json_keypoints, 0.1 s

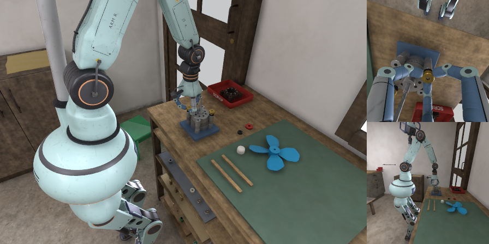R 338 2 95, 0 0 -100, 27 96 0, 22, tips 0 -19 131, 17 9 132, -16 8 132. Base. Camera -101 -642 666, 42 65 -63, 85 -53 1
{"arm": {"points": [338.0, 1.8, 215.3, 332.8, -18.3, 95.3, 344.0, 21.7, 95.3], "thumb": [0.0, -19.0, 131.4], "index": [16.9, 8.8, 131.6], "middle": [-16.3, 8.3, 132.2]}, "base": [0.0, 0.0, 0.000]}

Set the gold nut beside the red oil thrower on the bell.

{"arm": {"points": [338.9, 1.2, 217.3, 331.5, -26.4, 97.3, 347.0, 28.7, 97.3], "thumb": [0.0, -29.0, 132.4], "index": [25.9, 13.8, 131.6], "middle": [-26.3, 14.3, 132.2]}}
